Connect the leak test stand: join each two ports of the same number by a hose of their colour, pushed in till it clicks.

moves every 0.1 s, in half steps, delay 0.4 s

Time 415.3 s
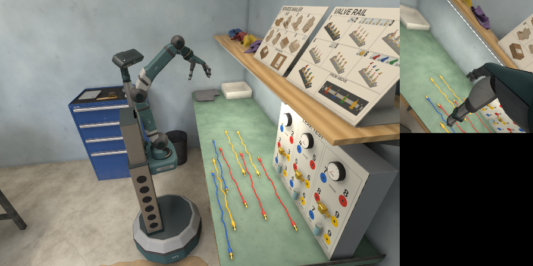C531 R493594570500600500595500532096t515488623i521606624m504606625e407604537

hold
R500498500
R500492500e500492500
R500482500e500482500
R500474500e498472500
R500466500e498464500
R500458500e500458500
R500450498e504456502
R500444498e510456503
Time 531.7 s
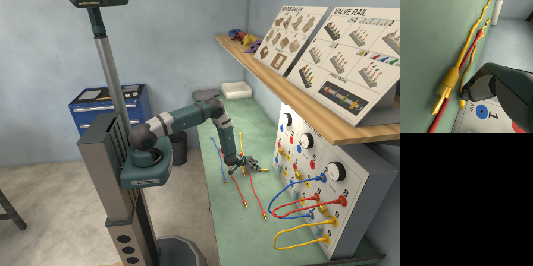C531 R577721503578559480525500597000t517535627i516553626m506545563e510602474

R496482386452490501500t504548475i509461475
R507494379452490503500
R513500377452490505500
R513502377454490507500
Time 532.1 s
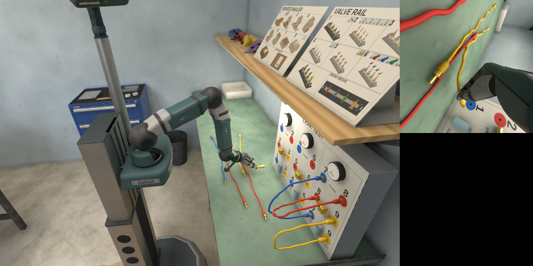C531 R570709495580555476519514597000t517535627i517551626m506545564e508588471

R513502377457490511500
R513500375459488513500
R517500376461488513500
R523500378463486515500
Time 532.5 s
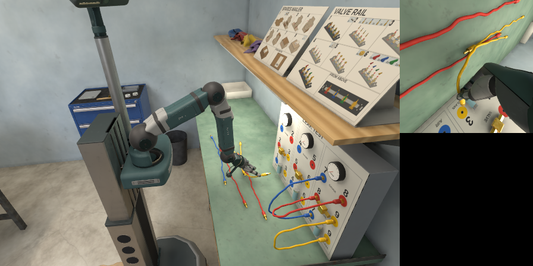C531 R570706472582546466511546588000t517536627i517552626m506545563e510580460

R542500387465484517500
R555500398471484516500
R563500421483492511500
R560502446492502507500
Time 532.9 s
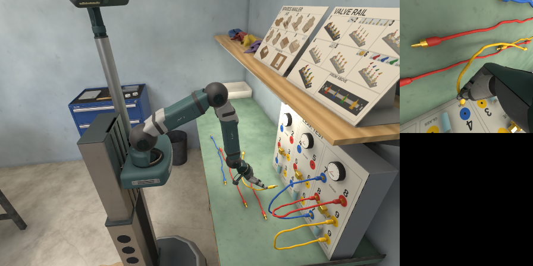C531 R572706447582542460499570571000t517536627i517552626m506545563e512576446

R546502469
R529502484t503542481i507466481m500501499
R514502493t501534486i505473486
Rt500528490i504479491
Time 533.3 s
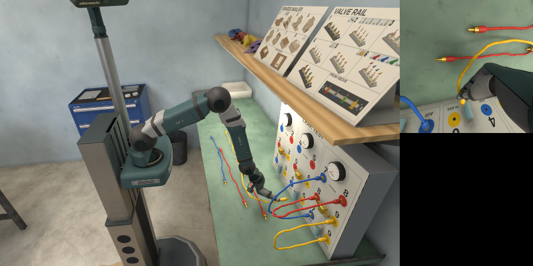C531 R581706429582542460486582556000t517536627i517552626m506545563e513577435

hold
hold
hold
Rm500500501
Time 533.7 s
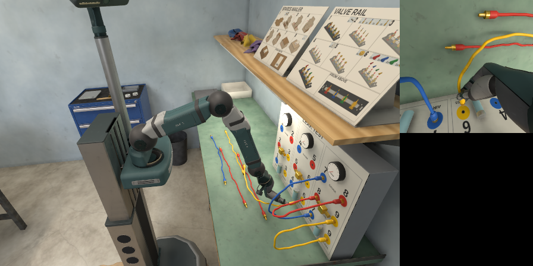C531 R589706423580542458485582555000t517536627i517552626m506545562e515580432

R502500502502502498500
R504498504504506498500
R508496505508510497500
R513496507510514495500
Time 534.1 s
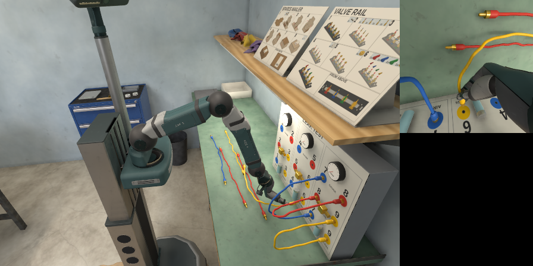C531 R589706423580542458485582555000t517536627i516552626m506546562e515580432

R513496507510512495500
R508500505
R504500504
hold
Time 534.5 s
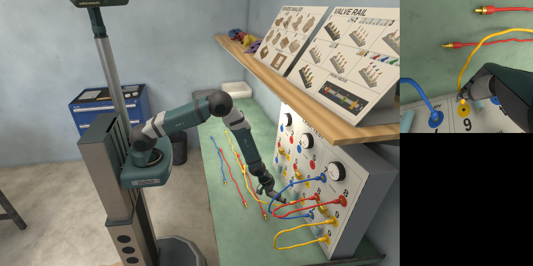C531 R591705423578543455490580559000t517536627i516552626m506546563e514580433

hold
hold
R502504500
R506504500
R508502499
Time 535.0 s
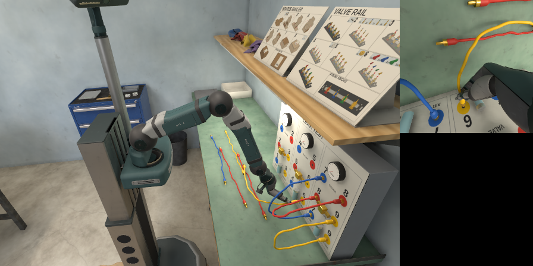C531 R592704424577543453493579561000t517536627i516552626m506546563e515580433

R510500499
R510500503
R508498505
R510498505
R516498505500498500500
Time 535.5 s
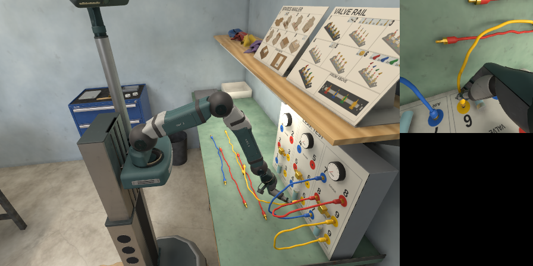C531 R593704424577543453493579561000t517536627i516552626m506546563e515581433

R520500505t501532488i505475488
R524500504t502536486i506471486
R526500504t502539483i506468483
R528500504t503543480i508465480
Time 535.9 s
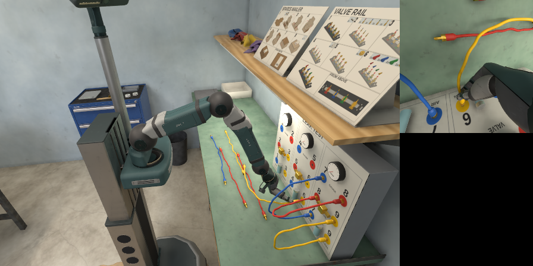C531 R595704425577543454493578562000t517536627i516552626m506546563e515581434

R530500506t503547477i508462476
R534500506t504549476i509461475
hold
hold
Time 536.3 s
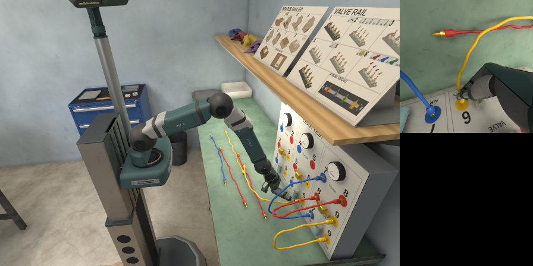C531 R597704425577544454492578562000t517536627i517552626m506546563e515582434

hold
hold
hold
hold
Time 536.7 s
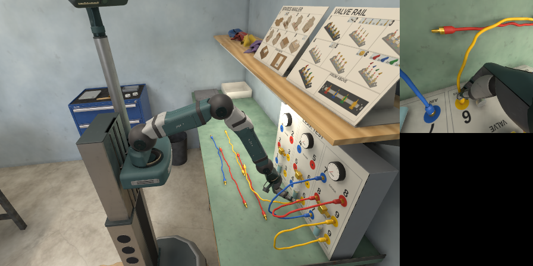C531 R599704425577544454492578562000t517537627i517552626m506546563e516583434

hold
R516498505
R508498503t503539481i507467481m500499501
R502496506t500515493i502490494m500498506
R495494508t498490497i499514499m500500507
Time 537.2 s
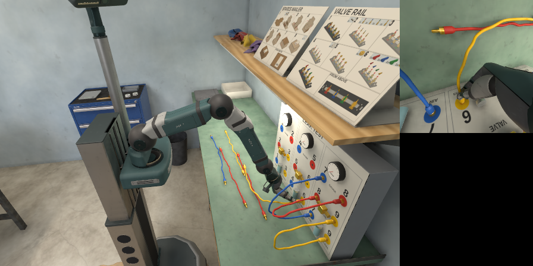C531 R599704425577544454492578562000t517537627i517552626m506546563e516583434

R482484523500496498500t498484498i499520499m500499510
R463476543504496500500t498481499i498523500
R445468568516508497500t499489500i499512501
R432468589530522496500i500502500
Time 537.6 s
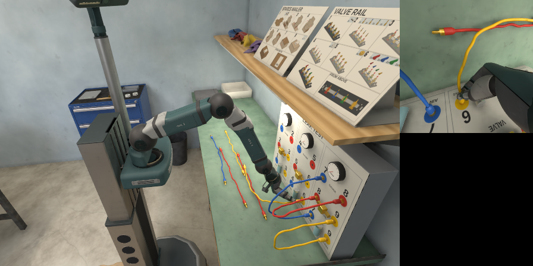C531 R598704426577544454493578562000t517536626i516554626m506544566e516582434

R427474603540530495500
R426480608544534497500i500498500
R428488609546532499500
R430494613548532501500
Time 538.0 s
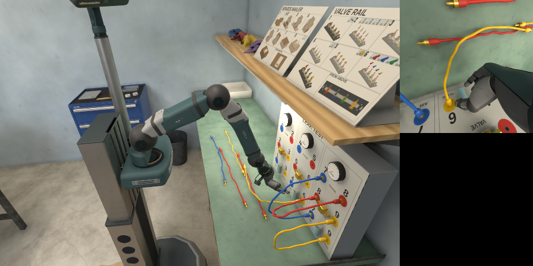C531 R590698436577545455496574567023t515521624i515575625m506543574e512575438

R434500617548530505500
R438502619549528507500
R447502622549528509500
R455502624551528510500
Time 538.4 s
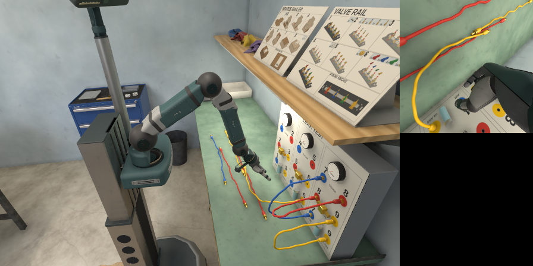C531 R574694458567558454515550585023t515521624i515573625m506543574e506567449

R467502629551528512500
R475502632551528514500
R481502632551528518500
R485504631552528520500
